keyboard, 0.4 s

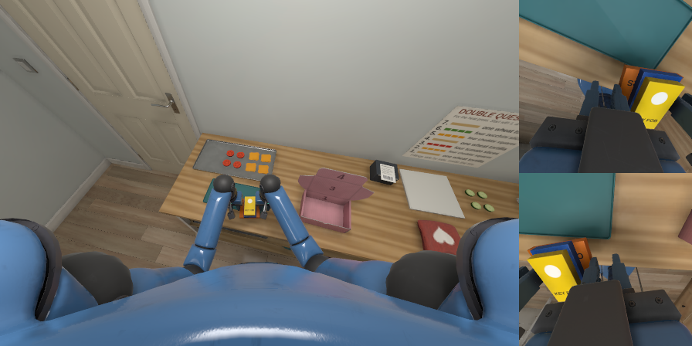R 24 778 310, -7 100 0, 100 7 0, 24. L -115 778 310, 6 100 0, 100 -6 0, 24. Base. Head 0 57. Camera 909, 0 84 54, 100 0 0

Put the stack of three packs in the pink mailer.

R> z2 L> z2 B 0 -1 -0.1
